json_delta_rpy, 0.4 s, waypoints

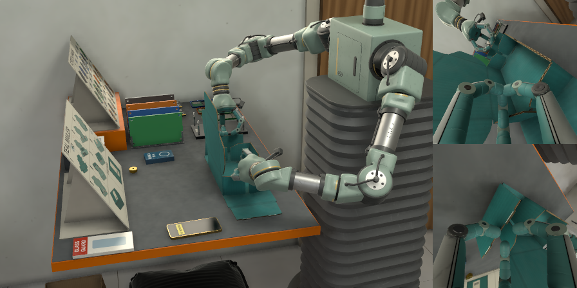R 449 -199 74, 3 49 -87, 6 87 49, 26, tips 0 -16 129, 20 11 133, -20 12 133. L 478 69 85, -3 -95 -32, -86 18 -48, 0, tips 0 3 132, 6 -5 133, -4 -6 133. Base. Camera 994 1624 887, -24 -88 -40, -96 28 -3

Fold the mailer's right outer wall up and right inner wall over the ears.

{"right": {"position": {"x": 0.1, "y": 3.9, "z": -22.5}, "rotation": {"roll": -16.1, "pitch": 1.2, "yaw": 0.2}, "grip": 0.12, "thumb": {"thumb_x": 0.0, "thumb_y": -0.6, "thumb_z": 3.5}, "index": {"index_x": -6.6, "index_y": -3.3, "index_z": 0.1}, "middle": {"middle_x": 6.3, "middle_y": -3.7, "middle_z": 0.1}}, "left": {"position": {"x": -2.7, "y": -1.6, "z": -9.3}, "rotation": {"roll": -0.7, "pitch": 0.3, "yaw": 0.1}, "grip": 0.07, "thumb": {"thumb_x": 0.0, "thumb_y": -11.9, "thumb_z": -11.8}, "index": {"index_x": -20.4, "index_y": 12.8, "index_z": -19.2}, "middle": {"middle_x": 17.2, "middle_y": 13.1, "middle_z": -18.5}}}
